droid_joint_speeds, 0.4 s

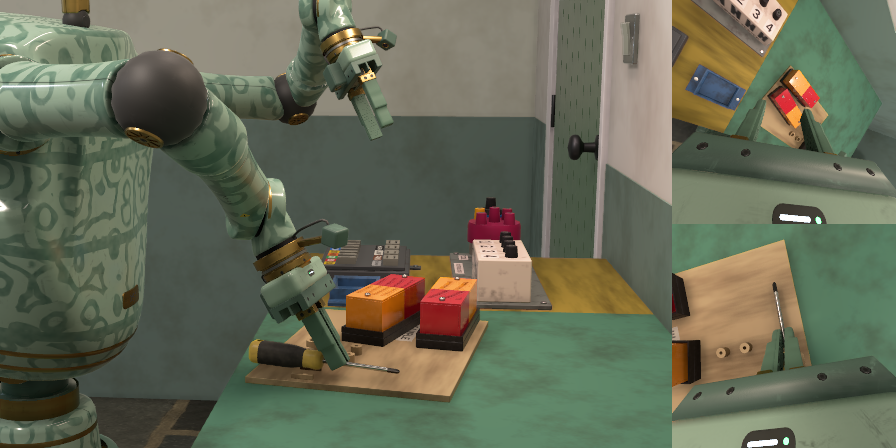R joints 108 35 -126 123 68 -80 -46, 485 -166 34, 50 -6 -86, -12 -99 0, 4. L joints 88 52 -48 123 125 -123 -44, 486 209 290, 44 -21 -87, 39 -83 40, 49. Torso joints 281. Base. Camera 691 -1354 414, -17 97 -17, 99 17 0

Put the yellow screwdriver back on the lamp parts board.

[-0.05, -0.01, -0.01, -0.04, -0.06, 0.02, 0.01, 1.00, 0.00, 0.00, 0.00, 0.00, 0.00, 0.00, 0.00, 0.55, 0.000, 0.000, 0.000, 0.000]
